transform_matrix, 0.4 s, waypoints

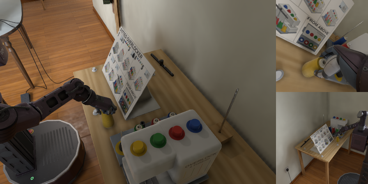R 453 -326 90, 0 0 -100, 96 -27 0, 37, tips 13 13 104, 20 63 105, 5 63 105, -8 34 54, -18 33 49. Base. Camera 389 -883 769, 26 65 -72, 92 -39 -2
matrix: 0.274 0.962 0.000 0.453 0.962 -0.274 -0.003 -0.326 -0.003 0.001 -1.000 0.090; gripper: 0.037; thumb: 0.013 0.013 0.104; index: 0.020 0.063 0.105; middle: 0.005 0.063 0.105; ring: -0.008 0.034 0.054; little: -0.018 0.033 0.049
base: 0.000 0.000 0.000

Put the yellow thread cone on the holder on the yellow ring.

matrix: 0.274 0.962 0.001 0.453 0.962 -0.274 -0.003 -0.325 -0.002 0.001 -1.000 0.094; gripper: 0.021; thumb: 0.014 0.027 0.102; index: 0.019 0.056 0.104; middle: 0.005 0.056 0.103; ring: -0.008 0.034 0.050; little: -0.017 0.033 0.046
